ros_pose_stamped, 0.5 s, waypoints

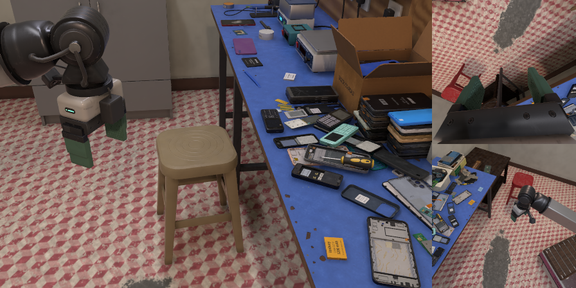R 609 632 196, 0 -1 -100, -22 97 -1, 79. Camera 1132 286 583, -52 66 -54, 78 62 0
pose: {position: {x: 0.6095, y: 0.6325, z: 0.1958}, orientation: {x: -0.112, y: 0.994, z: -0.003, w: 0.000}}
gripper: {position: 0.0788}

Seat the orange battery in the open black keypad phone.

pose: {position: {x: 0.7126, y: 0.6989, z: 0.1746}, orientation: {x: -0.388, y: 0.922, z: 0.001, w: 0.001}}
gripper: {position: 0.0708}
